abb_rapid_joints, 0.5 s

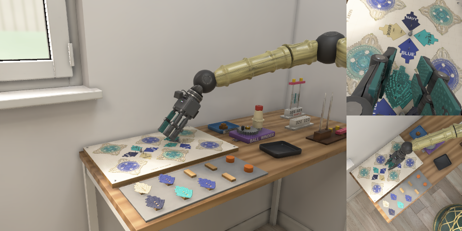R joints 111 48 59 94 122 36 -29, 879 -190 77, 35 55 -76, 85 -53 0, 35. Torso joints 510. Base. Camera 389 571 390, 51 -82 -27, -85 -53 0
MoveAbsJ [111.2,48.4,58.8,94.4,122.2,36.3,-29.0], vmax, fine, tool0;
g_MoveTo 34.8;
Set_torso [510.3];
Set_base [0.0,0.0,0.0];

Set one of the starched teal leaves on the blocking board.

MoveAbsJ [105.8,48.6,64.1,89.3,127.6,41.8,-42.2], vmax, fine, tool0;
g_MoveTo 30.9;
Set_base [-0.2,0.0,0.0];
